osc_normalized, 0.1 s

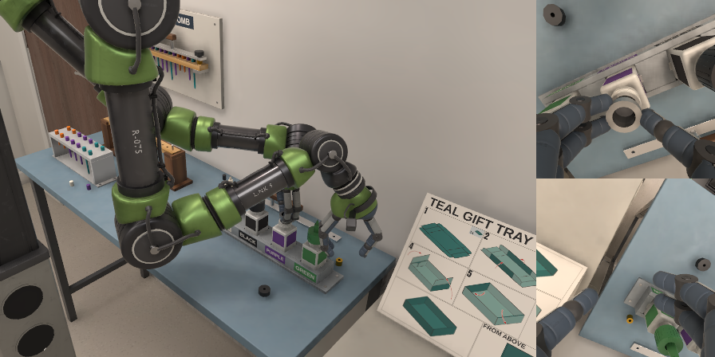R 415 -413 202, 0 0 -100, -57 82 0, 51, tips 0 -34 145, 12 33 147, -12 34 147. L 494 -181 142, -1 -2 -100, 49 87 -2, 24, tips 0 21 145, 12 -21 147, -12 -20 147. Base. Camera -260 -781 804, 65 57 -50, 67 -74 3

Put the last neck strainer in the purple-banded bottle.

[0.000, 0.000, 0.000, 0.000, 0.000, 0.000, 0.18, 0.000, 0.000, 0.000, 0.000, 0.000, 0.000, 0.000, 0.000, 0.000, 0.000, 0.000, -0.012, 0.000, 0.000, 0.000, 0.86, 0.000, 0.000, 0.000, 0.000, 0.000, 0.000, 0.000, 0.000, 0.000, 0.000, 0.000, 0.000]
